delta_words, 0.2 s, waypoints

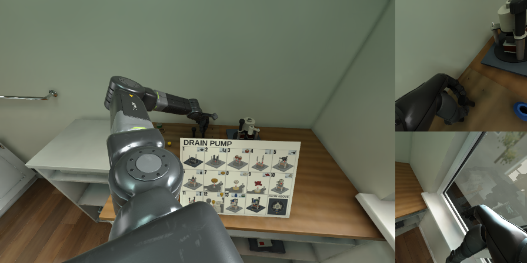R 498 177 -88, 0 100 0, 91 0 42, 96, tips 15 -12 123, 21 106 124, 4 106 125, -13 107 122, -28 104 102. L 33 575 685, 0 100 0, -40 0 -92, 22, tips 15 -26 125, 24 -63 125, 6 -64 125, -10 -40 66, -21 -39 59. Base. Head 65 41. Camera 1486, 0 65 76, 100 0 0

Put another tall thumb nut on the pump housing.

R right 0 L right 0 close 17t501490498i500501499m500505499r500500499l499500500 B500500500
